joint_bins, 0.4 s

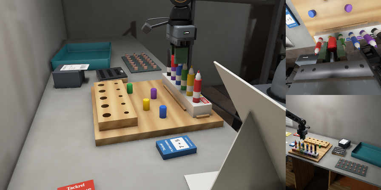R joints 21 6 123 0 51 -25, 389 -130 185, 1 0 -100, 7 -100 0, 21. Torso joints 464. Base. Camera 610 550 386, -14 -90 -42, -99 16 -2

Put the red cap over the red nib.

103 83 159 128 142 154 1 128 128 128 128
